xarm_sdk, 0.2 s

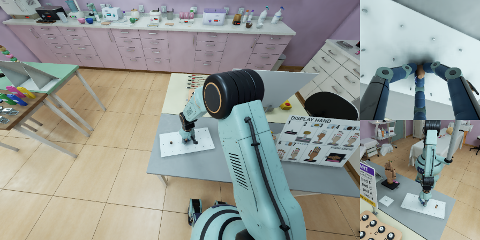R 422 206 24, -1 0 -100, -10 100 0, 13, tips 0 -15 146, 13 7 146, -12 6 146. Base. Camera 45 216 763, 59 5 -81, 9 -100 0
arm.set_servo_cartesian([422.4, 205.9, 24.3, -180.0, -0.4, -174.3])
arm.set_gripper_position(75)
arm.move_thumb(0.0, -14.9, 145.9)
arm.move_index(12.6, 7.1, 146.0)
arm.move_middle(-11.8, 6.5, 145.9)
base.move(0.0, 0.0, 0.0)

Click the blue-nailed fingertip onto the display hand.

arm.set_servo_cartesian([422.5, 204.9, 36.3, -180.0, -0.4, -174.8])
arm.set_gripper_position(0)
arm.move_thumb(0.0, -5.9, 141.9)
arm.move_index(0.7, 0.2, 139.1)
arm.move_middle(0.1, -0.4, 139.0)
base.move(-0.1, 0.1, 0.0)
